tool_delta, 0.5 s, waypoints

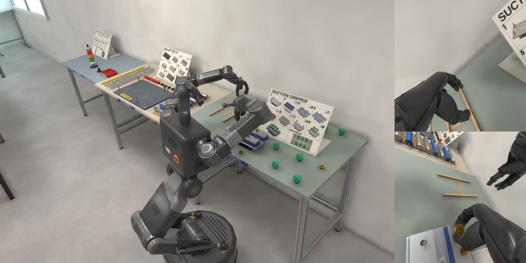R 151 1115 1760, 0 100 -1, 4 1 100, 19, tips 15 31 124, 23 64 125, 6 66 125, -10 41 57, -22 42 52. L 203 1024 1948, 1 100 0, -80 0 -60, 53, tips 15 -13 124, 23 -81 125, 7 -81 125, -10 -40 66, -21 -39 59. Base. Camera 2066, -6 55 83, 99 11 0

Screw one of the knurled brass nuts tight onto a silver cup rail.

R496500500500499588485t502530487i497483494m500485494r500502498l500500499 L500500500500500500499t500499500i500500500m500500500r500500500l500500500 B500500500
